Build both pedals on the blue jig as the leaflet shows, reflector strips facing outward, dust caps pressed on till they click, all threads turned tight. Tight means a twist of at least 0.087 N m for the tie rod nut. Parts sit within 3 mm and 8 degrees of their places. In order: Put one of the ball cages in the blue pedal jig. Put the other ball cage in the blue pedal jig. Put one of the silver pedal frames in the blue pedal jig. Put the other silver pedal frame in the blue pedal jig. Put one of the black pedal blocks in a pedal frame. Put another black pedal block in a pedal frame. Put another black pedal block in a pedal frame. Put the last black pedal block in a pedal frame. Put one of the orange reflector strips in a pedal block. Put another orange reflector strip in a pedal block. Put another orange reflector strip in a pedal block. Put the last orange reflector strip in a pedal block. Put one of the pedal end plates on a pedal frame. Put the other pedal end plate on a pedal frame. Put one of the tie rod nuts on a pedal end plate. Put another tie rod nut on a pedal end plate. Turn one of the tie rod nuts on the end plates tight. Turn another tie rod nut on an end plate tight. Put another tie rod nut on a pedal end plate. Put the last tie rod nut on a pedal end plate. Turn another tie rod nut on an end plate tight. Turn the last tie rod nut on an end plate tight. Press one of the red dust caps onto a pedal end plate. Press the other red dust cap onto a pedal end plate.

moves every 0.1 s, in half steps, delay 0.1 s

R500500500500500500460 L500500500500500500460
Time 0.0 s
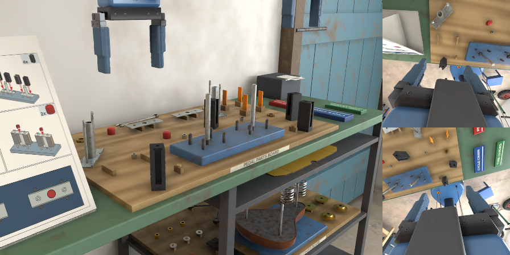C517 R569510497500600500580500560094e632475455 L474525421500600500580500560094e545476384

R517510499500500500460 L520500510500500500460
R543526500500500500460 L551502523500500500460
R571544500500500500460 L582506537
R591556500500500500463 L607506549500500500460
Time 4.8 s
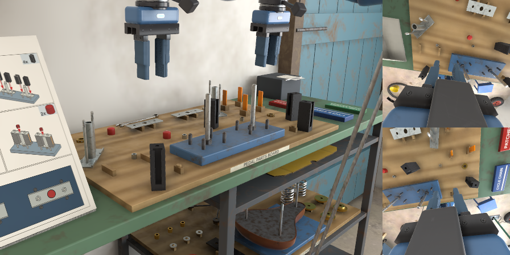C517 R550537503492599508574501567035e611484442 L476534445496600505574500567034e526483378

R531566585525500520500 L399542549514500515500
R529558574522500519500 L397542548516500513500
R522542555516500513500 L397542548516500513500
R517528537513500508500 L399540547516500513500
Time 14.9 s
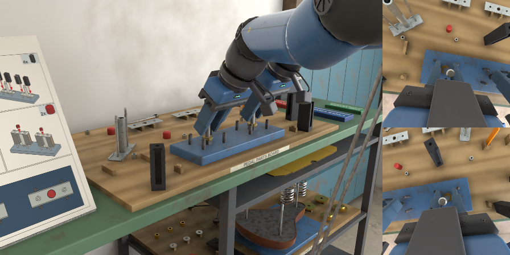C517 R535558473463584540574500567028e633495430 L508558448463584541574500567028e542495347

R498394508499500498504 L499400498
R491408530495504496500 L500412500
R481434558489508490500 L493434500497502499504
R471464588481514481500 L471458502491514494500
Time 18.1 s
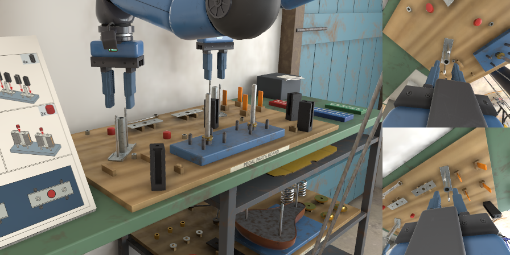C517 R518549528500600500591500541032e575481474 L464549445500600500599500484032e517497386

R503552501 L502552499
R504562499 L502564499
R503562501501498502500 L502564499
R500554500 L500554500
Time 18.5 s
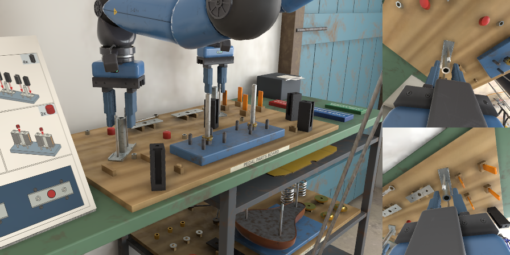C517 R518560528500600500591500541032e574479476 L464560445500600500599500484032e517497386

R500542500 L500542500
R500522500 L502522499
L502506499
hold
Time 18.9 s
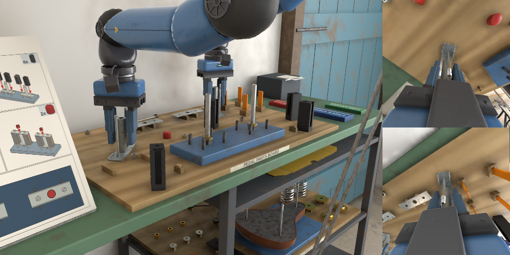C517 R518567528500600500591500542032e571474479 L464568445500600500599500484032e517497386

R502498499500500500479 L502498499500500500479
hold
hold
hold
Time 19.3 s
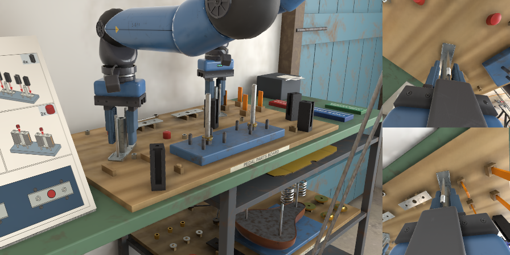C517 R518567528500600500591500542019e571475479 L464567445500600500599500484032e517497386

hold
L500500500
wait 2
R500498500 L500498500
R500488500e498486501 L500488500e498488501
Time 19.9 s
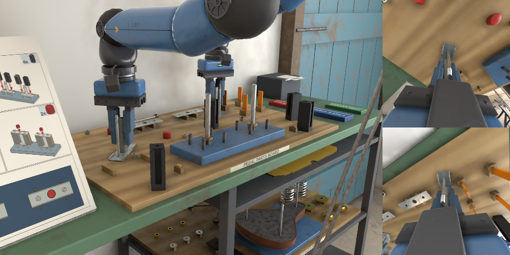C517 R518567528500600500591500542019e571475478 L464567445500600500599500484019e517497386

R500472500e498468501 L500470500e498470501
R500456500e500460500 L500456500e498458501
R502452499e502460499 L502454499e500458500
R502460499e500458500 L502460499e500460500
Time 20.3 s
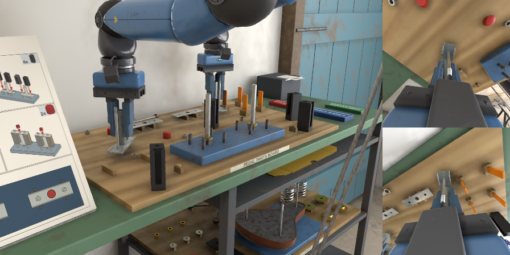C517 R518561528500600500591500542019e571467478 L464561445500600500599500484019e517489386

R502476499e499470503 L500476500e498472501
R500490500
L500498500
hold
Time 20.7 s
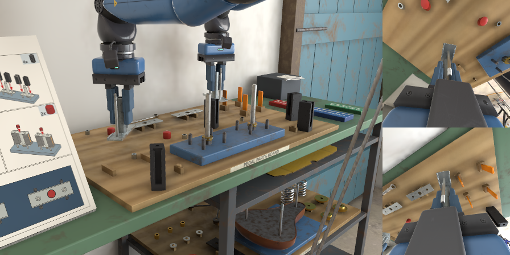C517 R518556528500600500591500542019e571463479 L464557445500600500599500484019e517485386

hold
hold
R506488480500482500500 L519484500500510500500
R511478462500462500500 L535472503500518500500
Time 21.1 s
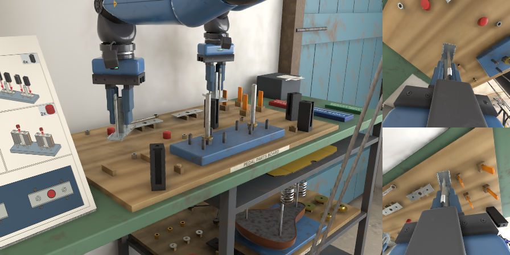C517 R518556528500600500591500542019e571463479 L464557445500600500599500484019e517486386

R517472449500448500500 L551462505500526500500
R521464436500432500500 L569450507500534500500
R525460424500418500500 L583438510500542500500
R526456416500410500500 L589434511500548500500
